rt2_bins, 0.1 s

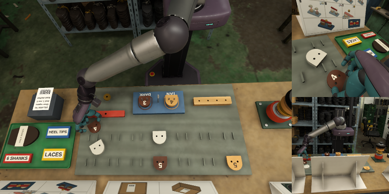R 560 -447 894, 26 22 -94, 63 -77 0, 39, tips 16 10 115, 15 84 117, 6 43 74, -10 40 66, -21 39 59. Base. Camera 743 -155 1634, -39 -6 -92, 0 100 -7

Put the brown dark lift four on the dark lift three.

0 128 128 122 128 128 128 152 128 128 128 128 128 128 128 128 128 128 128 128 128 128 128 128 128 128
